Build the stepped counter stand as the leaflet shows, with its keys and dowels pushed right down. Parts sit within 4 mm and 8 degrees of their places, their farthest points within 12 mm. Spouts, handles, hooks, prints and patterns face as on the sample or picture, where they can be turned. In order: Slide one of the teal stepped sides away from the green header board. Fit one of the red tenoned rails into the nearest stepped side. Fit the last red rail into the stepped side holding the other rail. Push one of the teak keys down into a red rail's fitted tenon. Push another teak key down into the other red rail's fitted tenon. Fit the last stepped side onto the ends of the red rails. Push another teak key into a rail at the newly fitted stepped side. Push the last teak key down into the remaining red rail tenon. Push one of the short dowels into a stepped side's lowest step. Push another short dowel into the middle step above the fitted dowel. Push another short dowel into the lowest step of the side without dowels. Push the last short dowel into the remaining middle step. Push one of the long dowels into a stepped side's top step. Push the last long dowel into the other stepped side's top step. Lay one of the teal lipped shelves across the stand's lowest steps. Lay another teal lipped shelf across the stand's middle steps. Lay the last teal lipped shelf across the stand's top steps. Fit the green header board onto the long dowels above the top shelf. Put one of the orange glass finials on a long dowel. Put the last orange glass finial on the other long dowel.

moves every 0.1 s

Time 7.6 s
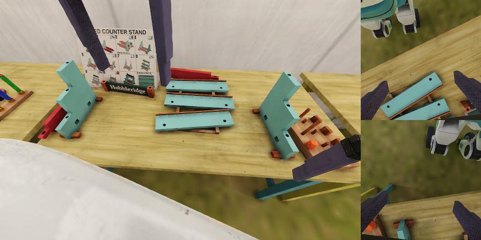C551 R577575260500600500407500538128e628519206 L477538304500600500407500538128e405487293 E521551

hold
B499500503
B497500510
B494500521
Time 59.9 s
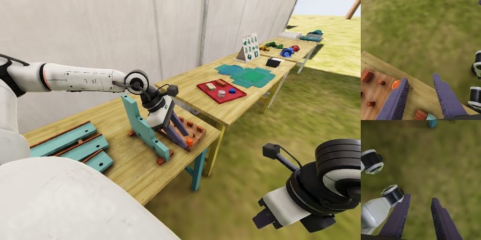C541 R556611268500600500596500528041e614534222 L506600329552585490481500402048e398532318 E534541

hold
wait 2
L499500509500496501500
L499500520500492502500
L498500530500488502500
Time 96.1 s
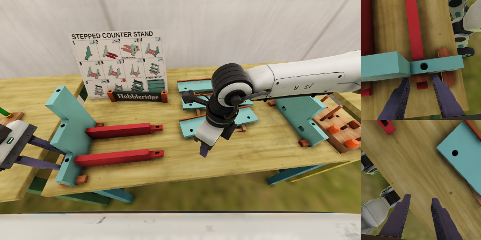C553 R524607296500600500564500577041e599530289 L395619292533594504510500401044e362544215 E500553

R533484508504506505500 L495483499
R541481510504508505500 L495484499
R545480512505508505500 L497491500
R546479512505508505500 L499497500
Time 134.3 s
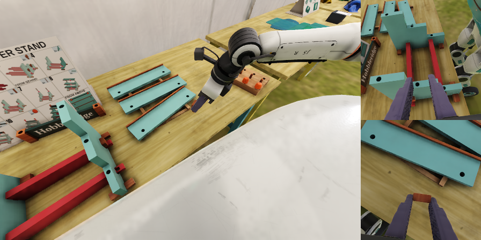C555 R514602332470594517547499588031e609531309 L365561239554573541560500420030e380533161 E469555

R460506470499481501500
R460505470499481500500
R460505469500482500500
R460505469500482501500
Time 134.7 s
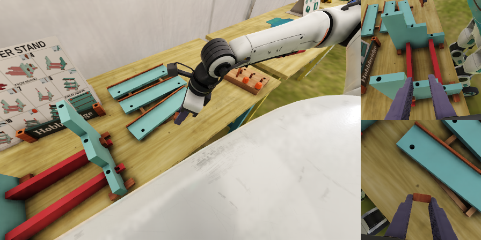C555 R496604319467594508520499598031e593525321 L365560239554573541560500420030e380533161 E469555

R461504470500481501500e457492520
R462504470499481501500e456493517
R462503470499481501500e455496514
R463503471500482500500e452496511
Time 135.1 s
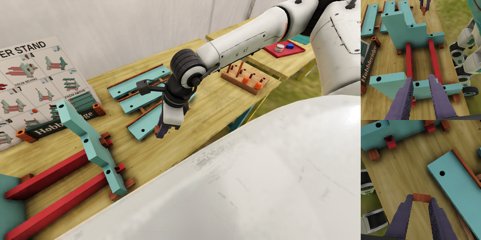C555 R479606306466594497491500600031e573523330 L365560239554573541560500420030e379533161 E469555

R464503471500482500500
R464502471500481501500
R465502472500481501500
R465502473500482501500
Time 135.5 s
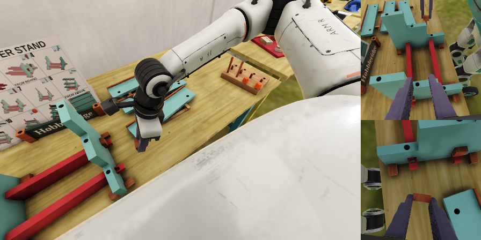C555 R463607294468594488464499593031e552523332 L365560239554573541560500420030e379533161 E469555

R466502473499482500500e456504496
R469502475500482500500e459505494
R475502480500486501500e469505494
R482502486500490501500
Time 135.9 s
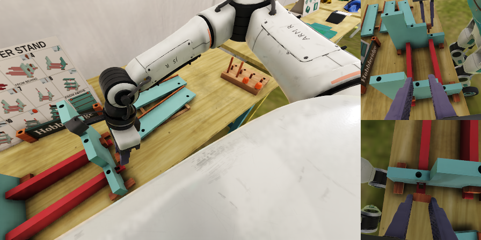C555 R451609284472594481443500582031e535525330 L365561239554573541560500420030e380533161 E469555

R491501493500495501500
hold
hold
hold
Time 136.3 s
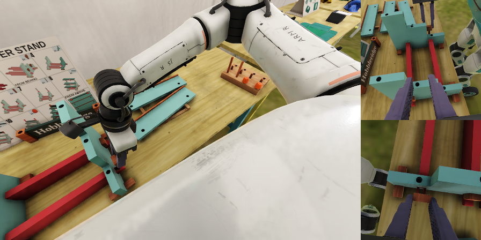C555 R449609283472594480440499580031e532526330 L365560239554573541560500420030e380533161 E469555

hold
hold
hold
R500500501
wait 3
R494502495
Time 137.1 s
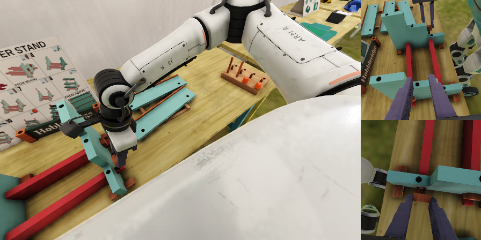C555 R449609283472594480441499580031e532526330 L365560239554573541560500420030e379533161 E469555

R488505491500499500500
R490509492
R495511497
R499513499
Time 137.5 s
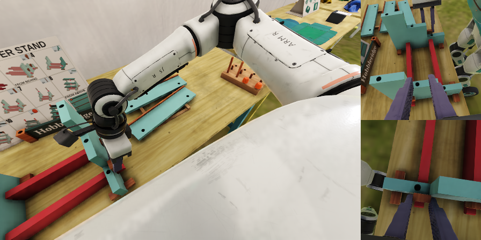C555 R445613280472594480440499580031e527528328 L365560239554573541560500420030e380533161 E469555

R500514500
R500515501
R501517501
R501517501
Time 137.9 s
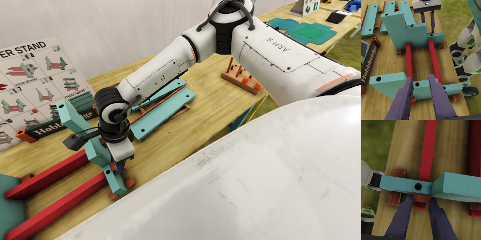C555 R445618280472594479440499580031e527531329 L365560239554573541560500420030e379533161 E469555

R502516501
R502511501
R502510501
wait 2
R501505501
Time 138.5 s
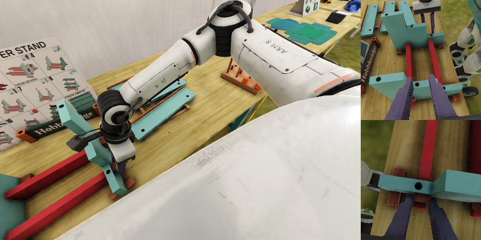C555 R445619280471593479440499580031e527533329 L365560239554573541560500420030e379533161 E469555

R501501501501500498513
R500500501
hold
hold
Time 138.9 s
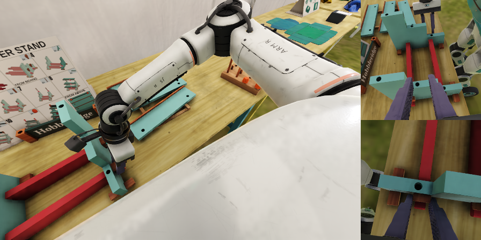C555 R445619280473594479440500580035e526532328 L365560239554573541560500420030e379533161 E469555

hold
hold
hold
hold
R503489502
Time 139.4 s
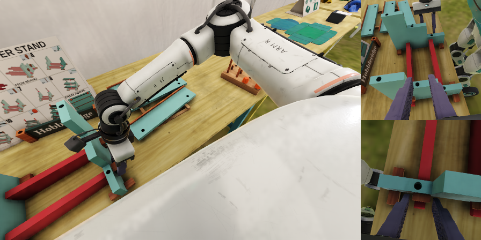C555 R446619280473594480440500580044e526532328 L365560239554573541560500420030e380533161 E469555

R507479505500501500500
R511480509500502501500e518484505
R517487514500504500490
R526493523500507500500
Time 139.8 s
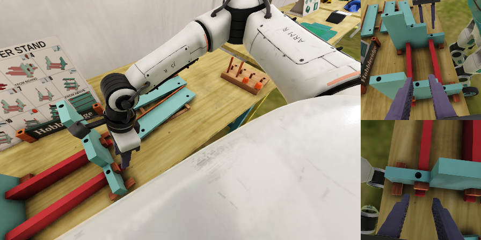C555 R452611285471594481444499583044e533526330 L365560239554573541560500420030e380533161 E469555

R535497530499509500500
R540499534499510500500
R541500534500510500500
R540500534500509499500e554498499
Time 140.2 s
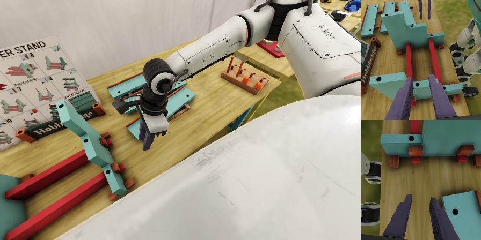C555 R469611300468594485457499590034e556526333 L365560239554573542560500420030e379533161 E469555

R540500534500509499500e551497494
R541500534500510500500
R541500534500510500500
R541500535500510499500
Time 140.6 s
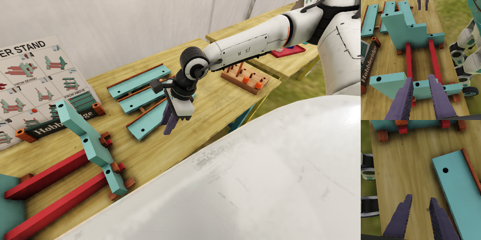C555 R487610315465593490471500596034e580527328 L365560239554573542560500420030e379533161 E469555

R541501534500510499500
R541500534500510499500
R541500535501511499500e538505477
R541500535501511500500e533505476
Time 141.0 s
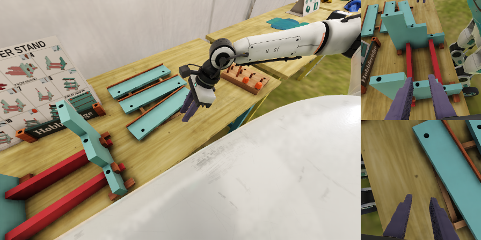C555 R506610330465593496486499599034e599530318 L365560239554573541560500420030e379534161 E469555

R541500534500511500500
R541500534500511500500
R541499535500511500500
R542499534500511499500
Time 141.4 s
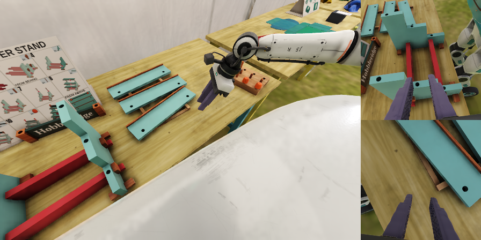C555 R524610344464593501503500600034e612534307 L365560239554573541560500420030e380533161 E469555

R542499534500512499500
R541499534500512500500
R542500534501512500500
R542499534501513500500
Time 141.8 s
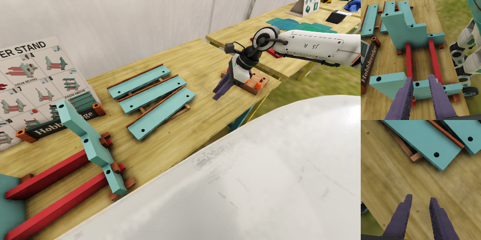C555 R543610359464593508521500598034e617536300 L365560239554573541560500420030e380533161 E469555

R542498534500514499500
R542498535500514499500
R542498534501514500500
R542498534501515500500
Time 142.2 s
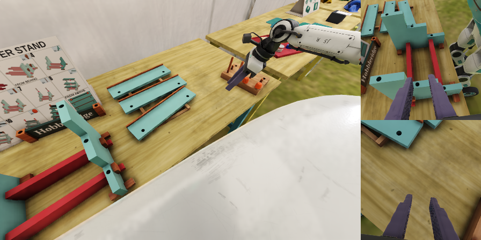C555 R562609374466593515542500591034e619537297 L365560239554573541560500420030e380533161 E469555

R542498534501515500500
R542498534500515500500
R542498535500517500500
R542498535501518500500
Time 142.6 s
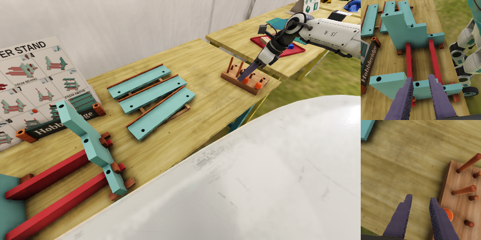C555 R581608389470593523563501578034e617536300 L365560239554573541560500420030e380533161 E469555

R543498535501518499500
R542498535501517499500e486494517 Le500501500
R539499534501516500500
R532499529501512500500
